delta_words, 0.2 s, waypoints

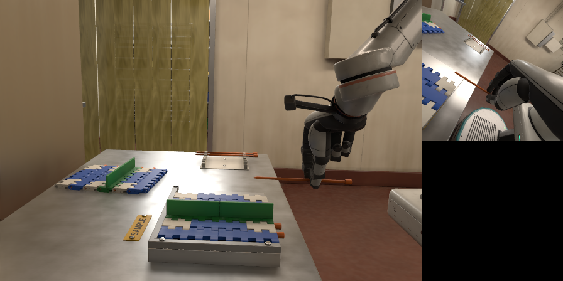R 229 233 815, 0 98 21, 4 -21 98, 3, tips 21 55 176, 30 79 175, 8 79 176, -14 57 94, -30 56 85. Base. Camera 315, 0 19 98, 100 -2 0

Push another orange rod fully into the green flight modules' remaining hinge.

R right 19 down 11 near 58 tipaway 2 tipright 1 close 3t501504499i501499500m500500500r500500500l500500500 B500500500
